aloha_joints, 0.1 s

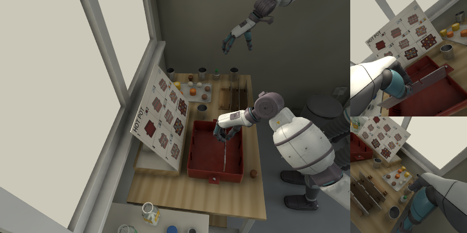R joints 95 85 -92 129 54 -47 42, 558 -346 214, 0 0 -100, 96 27 0, 119, tips 21 -14 152, 30 130 154, 6 130 155. L joints 32 40 -23 128 18 -86 38, 604 229 144, 6 4 -100, -100 -1 -6, 0, tips 21 -49 153, 29 -67 155, 6 -68 154. Torso joints 506. Base. Camera 654 819 928, 18 -64 -74, -98 -18 -9
[0.552, 0.690, -0.399, 2.233, 0.308, -1.497, 0.672, 0.00, 0.021, -0.049, 0.153, 0.029, -0.067, 0.155, 0.006, -0.068, 0.154, 1.658, 1.475, -1.610, 2.257, 0.941, -0.829, 0.735, 1.00, 0.021, -0.014, 0.152, 0.030, 0.130, 0.154, 0.006, 0.130, 0.155, 0.506, 0.000, 0.000, 0.000]

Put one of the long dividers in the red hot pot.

[0.543, 0.690, -0.388, 2.229, 0.323, -1.482, 0.674, 0.00, 0.023, -0.068, 0.146, 0.029, -0.054, 0.150, 0.006, -0.063, 0.152, 1.658, 1.475, -1.610, 2.257, 0.941, -0.829, 0.735, 1.00, 0.021, -0.014, 0.152, 0.030, 0.130, 0.154, 0.006, 0.130, 0.155, 0.506, 0.000, 0.000, 0.000]
